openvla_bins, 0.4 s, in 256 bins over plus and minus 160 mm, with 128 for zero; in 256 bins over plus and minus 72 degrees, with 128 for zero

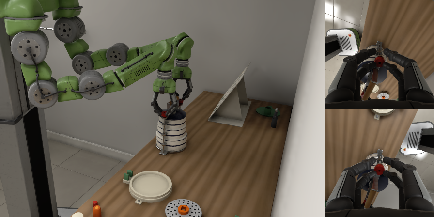R 5 12 1264, -2 92 40, -99 -6 9, 15, tips 18 -16 147, 18 15 146, -18 15 146, -18 -16 146. L 86 -60 1442, -2 92 39, 99 6 -10, 15, tips 19 15 147, 18 -15 147, -18 -16 146, -18 16 146. Base. Camera 724, 3 -92 -39

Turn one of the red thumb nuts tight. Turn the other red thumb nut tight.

119 125 134 125 207 161 30 128 128 128 128 128 128 128 128 128 128 128 128 137 131 121 126 206 162 30 128 128 128 128 128 128 128 128 128 128 127 129 128 128 128
